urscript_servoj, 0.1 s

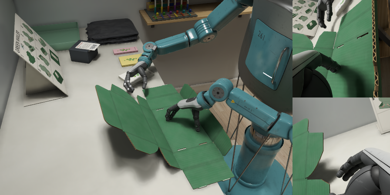R joints 27 28 -15 60 105 -51 -13, 551 -218 52, -1 91 -41, 100 0 -3, 37, tips 16 25 123, 21 74 125, 4 79 125. L joints 20 11 -48 105 3 -67 4, 422 6 12, 16 12 -98, -71 70 -3, 96, tips 13 13 121, 20 -107 124, 6 -112 124. Torso joints 310. Base. Camera 735 675 722, -19 -76 -62, -97 25 -1
servoj([0.4784, 0.4902, -0.2565, 1.0558, 1.8333, -0.8970, -0.2273]) # right
rq_move(157) # right
set_thumb([0.016, 0.025, 0.123]) # right
set_index([0.021, 0.074, 0.125]) # right
set_middle([0.004, 0.079, 0.125]) # right
servoj([0.3441, 0.1923, -0.8374, 1.8259, 0.0557, -1.1661, 0.0690]) # left
rq_move(0) # left
set_thumb([0.013, 0.013, 0.121]) # left
set_index([0.020, -0.107, 0.124]) # left
set_middle([0.006, -0.112, 0.124]) # left
set_torso([0.310])
set_base([0.000, 0.000, 0.0000])

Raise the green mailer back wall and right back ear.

servoj([0.6675, 0.3778, -0.2575, 0.7471, 1.7973, -0.8943, -0.4794]) # right
rq_move(100) # right
set_thumb([0.016, 0.010, 0.124]) # right
set_index([0.021, 0.084, 0.125]) # right
set_middle([0.004, 0.083, 0.125]) # right
servoj([0.3482, 0.1882, -0.8427, 1.7897, 0.0708, -1.1697, 0.0621]) # left
rq_move(10) # left
set_thumb([0.018, 0.008, 0.123]) # left
set_index([0.021, -0.105, 0.124]) # left
set_middle([0.007, -0.109, 0.126]) # left
